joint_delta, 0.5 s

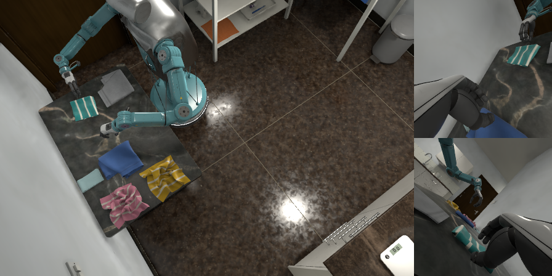R joints 56 27 -46 57 131 -61 -94, 594 -91 789, 12 67 -73, 14 72 68, 30, tips 15 24 124, 21 69 126, 4 69 126. L joints 55 65 -33 105 76 -64 -2, 560 330 902, 8 -4 -100, -86 51 -8, 26, tips 15 -26 124, 21 -68 125, 4 -68 125. Torso joints 209. Base. Camera 483 1157 2409, -20 -31 -93, -81 59 -3

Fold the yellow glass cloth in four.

R508570471623450566614499t500500500i500500500m500500500 L500500500500500500500499t500500500i500500500m500500499
